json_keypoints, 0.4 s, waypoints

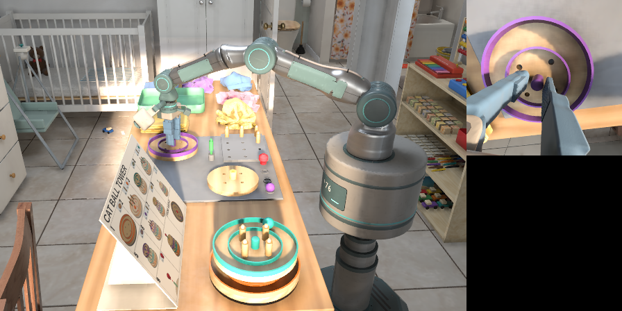R 615 -461 49, -1 0 -100, 70 72 -1, 29. Base. Camera 977 1077 823, -33 -82 -47, -93 37 1
{"arm": {"points": [616.4, -460.9, 168.6, 598.2, -478.6, 48.8, 632.2, -443.6, 48.4]}, "base": [0.0, 0.0, 0.000]}

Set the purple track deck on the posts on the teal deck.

{"arm": {"points": [613.6, -461.1, 161.2, 602.7, -473.0, 41.3, 624.3, -450.8, 41.1]}}
